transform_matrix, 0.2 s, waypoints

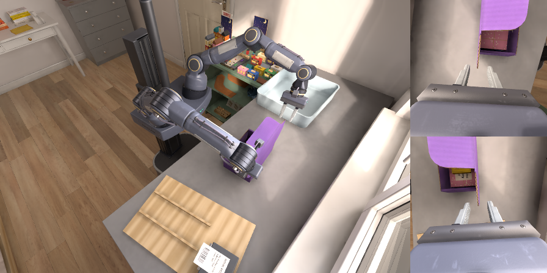R 637 -199 214, 0 37 -93, 100 1 0, 40. L 637 171 214, 0 -38 -93, -100 1 -1, 40. Base. Camera 773 -610 953, -41 47 -78, 79 61 -5
right matrix: -0.011 1.000 -0.004 0.637 0.928 0.011 0.372 -0.199 0.372 0.000 -0.928 0.214; gripper: 0.040
left matrix: -0.015 -1.000 0.002 0.637 -0.926 0.013 -0.377 0.171 0.377 -0.007 -0.926 0.214; gripper: 0.040
base: 0.000 0.000 0.000

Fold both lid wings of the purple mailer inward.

right matrix: -0.011 1.000 0.002 0.636 0.928 0.010 0.371 -0.191 0.371 0.005 -0.928 0.194; gripper: 0.032
left matrix: -0.015 -1.000 0.012 0.638 -0.926 0.010 -0.377 0.163 0.377 -0.017 -0.926 0.195; gripper: 0.032
